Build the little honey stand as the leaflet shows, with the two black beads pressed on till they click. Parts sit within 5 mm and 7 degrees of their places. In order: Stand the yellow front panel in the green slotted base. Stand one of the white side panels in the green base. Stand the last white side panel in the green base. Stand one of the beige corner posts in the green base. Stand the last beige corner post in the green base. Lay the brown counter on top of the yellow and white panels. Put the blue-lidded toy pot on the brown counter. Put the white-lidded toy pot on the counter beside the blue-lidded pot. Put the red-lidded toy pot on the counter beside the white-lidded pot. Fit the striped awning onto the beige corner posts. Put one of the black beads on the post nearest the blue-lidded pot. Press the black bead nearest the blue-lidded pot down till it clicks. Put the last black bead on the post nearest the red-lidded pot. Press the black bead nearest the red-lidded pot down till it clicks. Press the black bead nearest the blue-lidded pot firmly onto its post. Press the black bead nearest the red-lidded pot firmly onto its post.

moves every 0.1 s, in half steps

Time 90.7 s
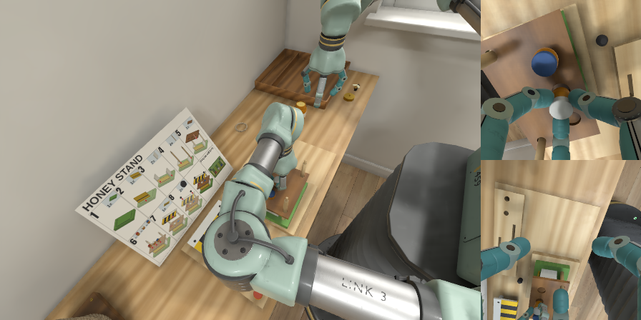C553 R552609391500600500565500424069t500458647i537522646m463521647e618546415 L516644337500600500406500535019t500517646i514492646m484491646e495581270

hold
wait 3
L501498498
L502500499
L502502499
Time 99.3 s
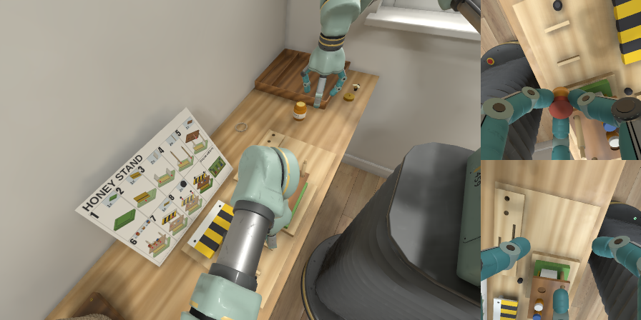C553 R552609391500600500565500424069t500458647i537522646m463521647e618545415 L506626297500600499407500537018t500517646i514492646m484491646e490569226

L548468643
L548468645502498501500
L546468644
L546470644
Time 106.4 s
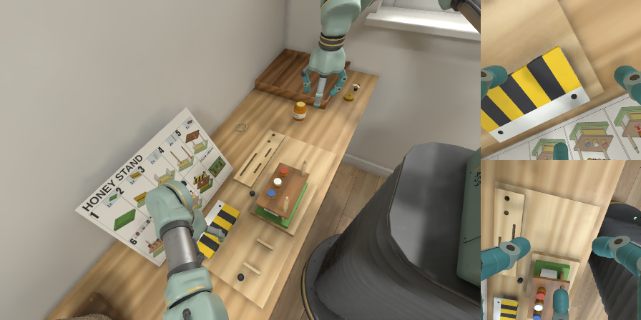C553 R552609390500600500565500424069t500458647i537522646m463521647e618545415 L456657299500600500446500416115t500566647i557467647m444467647e491591238

L502498499500500500500
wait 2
L502510499
L502526499500498500500
L504544499
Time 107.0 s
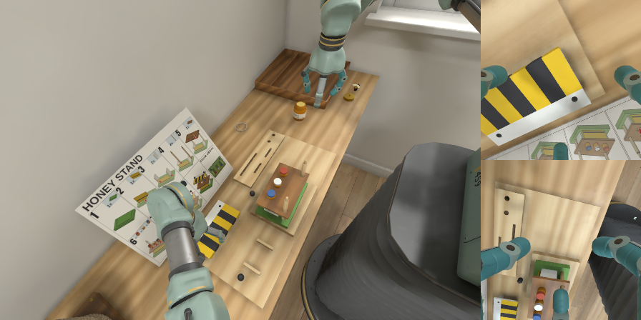C553 R552609390500600500565500424069t500458647i537522646m463521647e618545415 L456660299500600500446500416115t500566647i557467647m444467647e491591238

L502556499
L502554499
L503546497t500494500i498502500m503502500
L502528499t500486500i491505500m510506500
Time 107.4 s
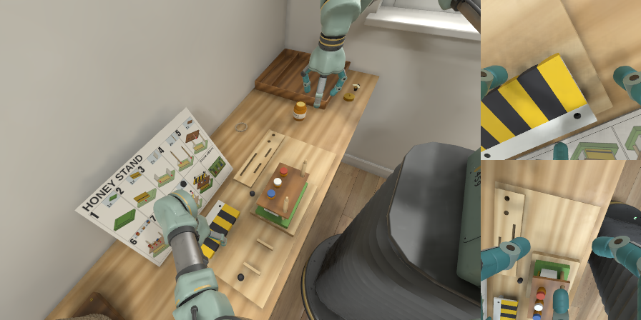C553 R552609390500600500565500424069t500458647i537522646m463521647e618545415 L456668299500600500447500415112t500563647i556468647m445468647e492596239

L502516499i491505500m510506500
Lt500492500i491505500m510506500
Lt500497500i501499500m499499500
Lt500498500
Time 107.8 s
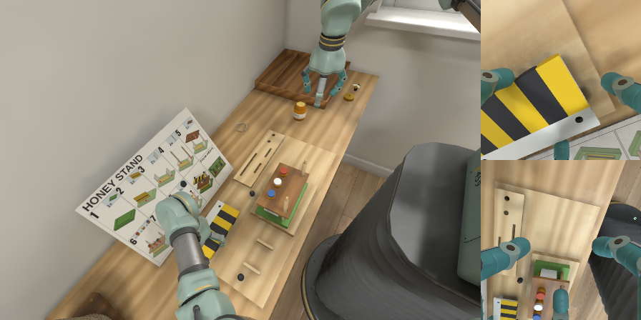C553 R552609390500600500565500424069t500458647i537522646m463521647e618545415 L456669299500600500447500415097t500552647i552471647m449472647e493598239

Lt500496500
L502498499t500494500
Lt500493500
Lt500489500
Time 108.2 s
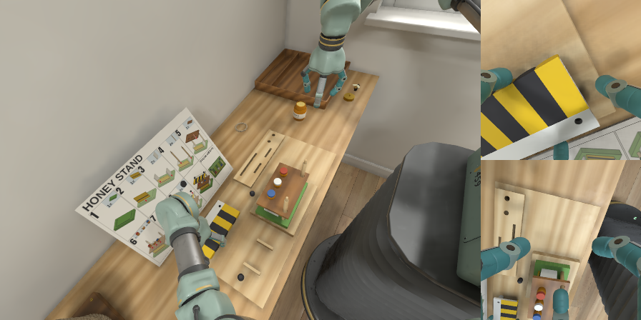C553 R552609390500600500565500424069t500458647i537522646m463521647e618545415 L456670299500600500447500415094t500546647i553470647m448470647e493598239

Lt500489500
Lt500489500
Lt500488500
Lt500499499i495503500m505503500
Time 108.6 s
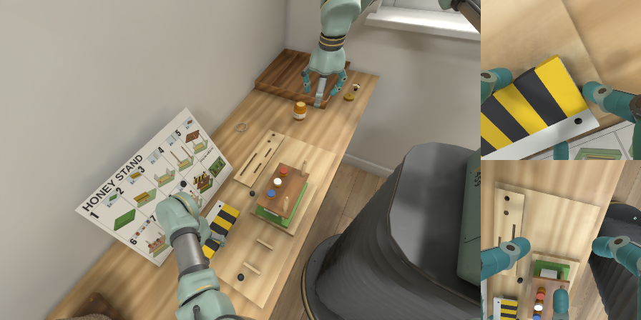C553 R552609390500600500565500424069t500458647i537522646m463521647e618545415 L456670299500600500447500415085t500531647i553470647m448470647e493598239

Lt500497498i489506500m512507500
Lt500494496i482510499m519511499
Lt500492497i482510499m519510499
Li482508499
L504496501m518507499
hold
